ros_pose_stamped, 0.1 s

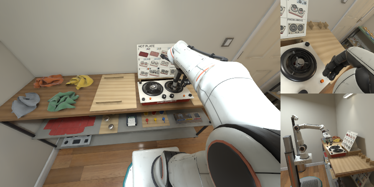R 497 -168 195, -1 0 -100, 45 -89 -1, 60, tips 21 25 176, 33 107 178, 9 107 178, -14 57 94, -30 55 84. Base. Head -5 45. Camera 22 149 621, 70 -6 -71, -9 -100 0
pose: {position: {x: 0.4970, y: -0.1680, z: 0.1948}, orientation: {x: -0.973, y: -0.232, z: 0.006, w: 0.002}}
gripper: {position: 0.0604}
thumb: {thumb_x: 0.0211, thumb_y: 0.0253, thumb_z: 0.1762}
index: {index_x: 0.0334, index_y: 0.1068, index_z: 0.1781}
middle: {middle_x: 0.0090, middle_y: 0.1071, middle_z: 0.1778}
ring: {ring_x: -0.0139, ring_y: 0.0573, ring_z: 0.0938}
little: {little_x: -0.0301, little_y: 0.0552, little_z: 0.0842}
base: {forward: 0.0000, left: 0.0000, turn_left: 0.000}
head: {pan: -0.087, tilt: 0.787}

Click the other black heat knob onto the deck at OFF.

pose: {position: {x: 0.4923, y: -0.1736, z: 0.2145}, orientation: {x: -0.936, y: -0.352, z: -0.001, w: -0.001}}
gripper: {position: 0.0602}
thumb: {thumb_x: 0.0212, thumb_y: 0.0253, thumb_z: 0.1762}
index: {index_x: 0.0334, index_y: 0.1072, index_z: 0.1781}
middle: {middle_x: 0.0089, middle_y: 0.1074, middle_z: 0.1778}
little: {little_x: -0.0303, little_y: 0.0560, little_z: 0.0836}
head: {pan: -0.087, tilt: 0.784}
